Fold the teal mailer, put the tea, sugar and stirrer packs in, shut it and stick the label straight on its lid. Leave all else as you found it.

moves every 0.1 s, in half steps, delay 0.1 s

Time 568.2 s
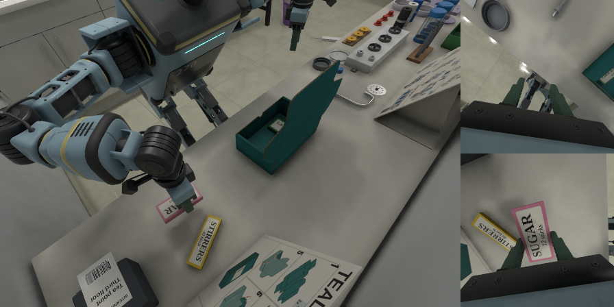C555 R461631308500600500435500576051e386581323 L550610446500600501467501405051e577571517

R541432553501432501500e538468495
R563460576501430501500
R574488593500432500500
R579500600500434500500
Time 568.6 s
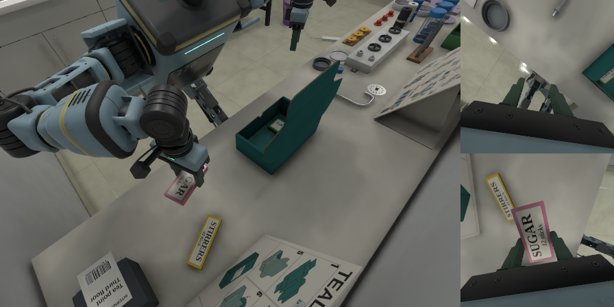C555 R471619321499600500407500536051e398576322 L550610446500600501467501405051e577571517

R580500601500434500500e589484496
R582500600503436500500e599482503
R586500595503436500500e606484510
R595502585501434499500e615490518
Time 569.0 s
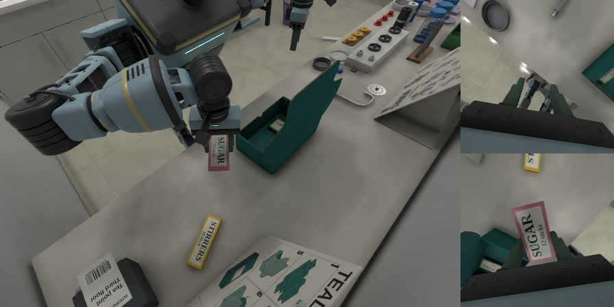C555 R489619342499600500401499487051e419572322 L550610446500600501467501405051e577571517

R604504574500434500500e617498525
R606506565500436500500e620500537
R602510558501440499500
R573528539501458499500
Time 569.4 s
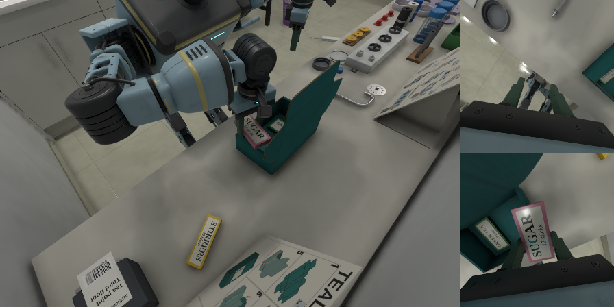C555 R511620358499600500419499442051e445572329 L550610446500600501467501405051e577571517

R542542520501476499500
R517532505
R504512501499498499500
hold
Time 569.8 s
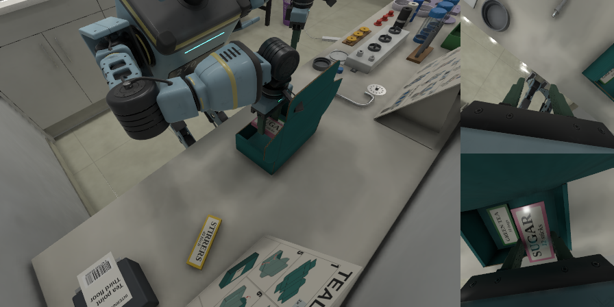C555 R520627362499600500429500430051e450576331 L550610446500600501467501406051e577571517

hold
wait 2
R499498499
hold
R499500499
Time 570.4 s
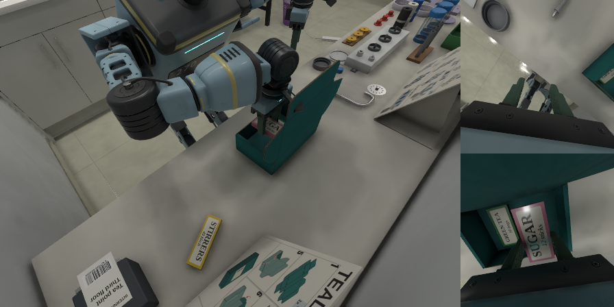C555 R520627362500600500429499430051e450576331 L550610446500600501467501405051e577571517

hold
hold
hold
R503532497
R506564494
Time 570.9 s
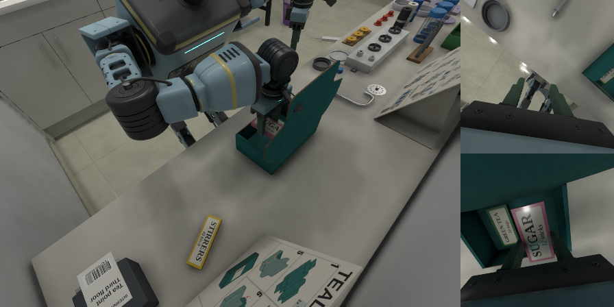C555 R520629361500600499429499430051e450577331 L550610446500600500467501405051e577571517

R506584494
R507582493
R506568494
R503548497500500500515e504516501
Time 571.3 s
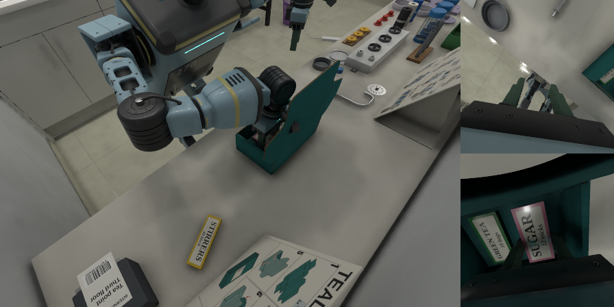C555 R521646360499600500429499430051e451586330 L550610446500600501467501405051e577571517

R503526500e500504500
Re500502500
hold
hold
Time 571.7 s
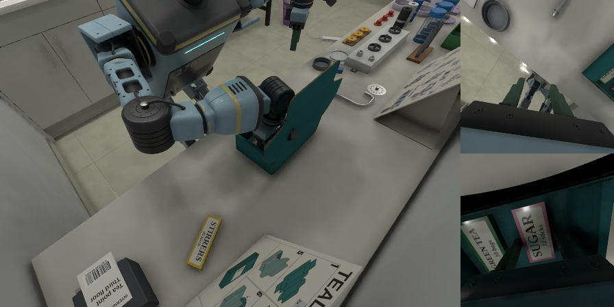C555 R521649360499600500429499430066e451587330 L550610446500600501467501405051e577571517

hold
R500470500
R499438499
R500410497
R494400497500502500500
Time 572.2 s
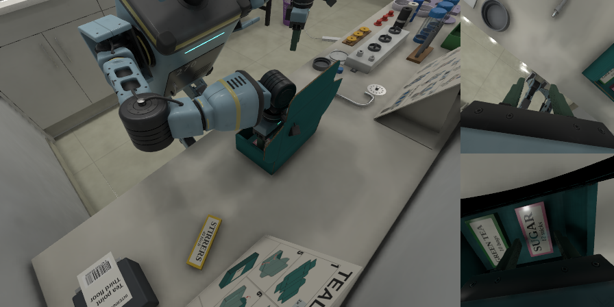C555 R521641360499600500429499430066e451581331 L550610446500600501467501405051e577571517

R470406488500512500500
R439424475500524500500
R411450463500534500500e414472468
R398474456500540500500e397484466
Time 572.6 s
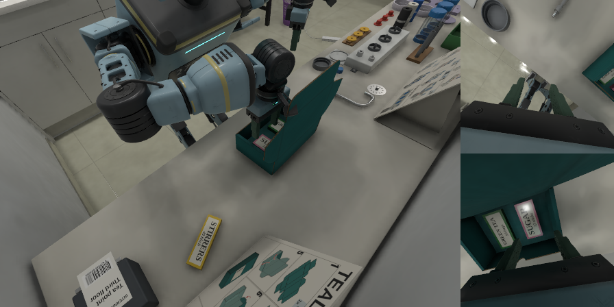C555 R512622356500600499421500439066e439573326 L551610446500600501467501405051e577571517

R397488446501544501500e389496469
R404494436501544501500e392502477
R420500419499544501500e402510484
R437504404499544501500e418514491
